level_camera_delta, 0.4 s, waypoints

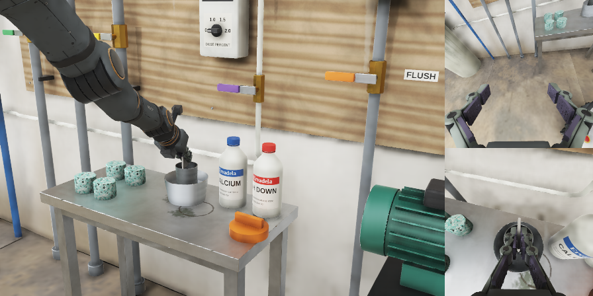R -108 410 1217, 24 64 73, 95 0 -31, 5. L -857 317 836, 23 56 80, 89 22 -41, 106. Camera 543, 0 30 95, 100 0 0

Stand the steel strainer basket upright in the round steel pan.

R500500500500500500540 L500500500
